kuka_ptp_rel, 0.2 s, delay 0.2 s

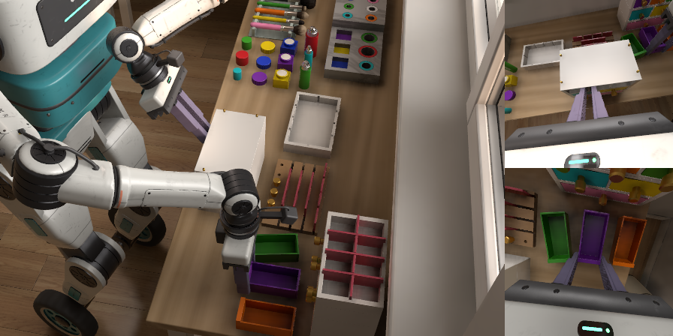R joints 86 24 -109 64 -85 68 23, 584 -183 25, 5 1 -100, 28 -96 0, 49. L joints 91 8 -108 127 -124 100 136, 375 40 117, 56 14 -82, 25 -97 0, 13. Torso joints 344. Base. Camera 871 -745 1090, -28 58 -76, 90 44 0

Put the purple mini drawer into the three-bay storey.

R: PTP_REL {A1 1.99, A2 0.88, A3 1.36, A4 1.68, A5 2.97, A6 2.75, A7 7.14}
R: GRIP(39.3)
L: PTP_REL {A1 4.61, A2 0.90, A3 2.19, A4 0.49, A5 5.17, A6 -2.14, A7 -0.93}
L: GRIP(21.4)
SET_torso({t1 -2.1})
